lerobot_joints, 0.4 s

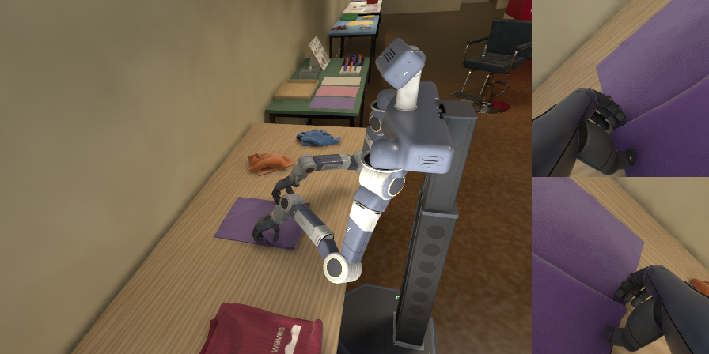R joints 48 29 -81 98 6 -72 39, 498 -125 846, 0 0 -100, 100 1 0, 45, tips 15 17 125, 21 76 126, 4 77 125, -12 77 121, -27 79 109. L joints 50 33 -86 99 8 -72 44, 496 127 846, 0 0 -100, -100 -1 0, 44, tips 15 -18 124, 21 -76 125, 4 -76 125, -13 -77 121, -28 -79 110. Torso joints 621. Base. Camera 104 1086 1801, 31 -79 -54, -95 -31 -9
{"right_j1.pos": 47.5, "right_j2.pos": 28.6, "right_j3.pos": -80.6, "right_j4.pos": 98.2, "right_j5.pos": 6.1, "right_j6.pos": -72.3, "right_j7.pos": 38.7, "right_grip.pos": 46, "right_thumb_x.pos": 14.8, "right_thumb_y.pos": 16.9, "right_thumb_z.pos": 124.6, "right_index_x.pos": 21.0, "right_index_y.pos": 76.4, "right_index_z.pos": 125.6, "right_middle_x.pos": 4.3, "right_middle_y.pos": 76.6, "right_middle_z.pos": 125.4, "right_ring_x.pos": -12.3, "right_ring_y.pos": 76.7, "right_ring_z.pos": 121.5, "right_little_x.pos": -27.4, "right_little_y.pos": 78.5, "right_little_z.pos": 109.1, "left_j1.pos": 49.6, "left_j2.pos": 32.6, "left_j3.pos": -85.9, "left_j4.pos": 98.9, "left_j5.pos": 7.9, "left_j6.pos": -72.2, "left_j7.pos": 44.3, "left_grip.pos": 45, "left_thumb_x.pos": 15.1, "left_thumb_y.pos": -17.7, "left_thumb_z.pos": 124.2, "left_index_x.pos": 21.1, "left_index_y.pos": -76.2, "left_index_z.pos": 125.2, "left_middle_x.pos": 4.3, "left_middle_y.pos": -76.5, "left_middle_z.pos": 125.0, "left_ring_x.pos": -12.6, "left_ring_y.pos": -76.5, "left_ring_z.pos": 121.4, "left_little_x.pos": -27.7, "left_little_y.pos": -78.8, "left_little_z.pos": 109.5, "t1.pos": 620.9, "forward.pos": 0.0, "left.pos": 0.0, "turn_left.pos": 0.0}

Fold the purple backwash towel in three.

{"right_j1.pos": 47.6, "right_j2.pos": 28.6, "right_j3.pos": -80.6, "right_j4.pos": 98.3, "right_j5.pos": 6.0, "right_j6.pos": -72.3, "right_j7.pos": 38.7, "right_grip.pos": 36, "right_thumb_x.pos": 14.8, "right_thumb_y.pos": 25.9, "right_thumb_z.pos": 124.6, "right_index_x.pos": 21.0, "right_index_y.pos": 67.4, "right_index_z.pos": 125.7, "right_middle_x.pos": 4.3, "right_middle_y.pos": 67.6, "right_middle_z.pos": 125.4, "right_ring_x.pos": -12.4, "right_ring_y.pos": 68.6, "right_ring_z.pos": 121.5, "right_little_x.pos": -27.4, "right_little_y.pos": 69.5, "right_little_z.pos": 109.1, "left_j1.pos": 49.5, "left_j2.pos": 32.6, "left_j3.pos": -85.9, "left_j4.pos": 98.6, "left_j5.pos": 7.9, "left_j6.pos": -71.9, "left_j7.pos": 44.3, "left_grip.pos": 36, "left_thumb_x.pos": 15.1, "left_thumb_y.pos": -25.7, "left_thumb_z.pos": 124.2, "left_index_x.pos": 21.1, "left_index_y.pos": -68.2, "left_index_z.pos": 125.2, "left_middle_x.pos": 4.3, "left_middle_y.pos": -68.5, "left_middle_z.pos": 125.0, "left_ring_x.pos": -12.6, "left_ring_y.pos": -68.5, "left_ring_z.pos": 121.4, "left_little_x.pos": -27.7, "left_little_y.pos": -71.8, "left_little_z.pos": 109.5, "t1.pos": 620.9, "forward.pos": 0.0, "left.pos": 0.0, "turn_left.pos": 0.0}
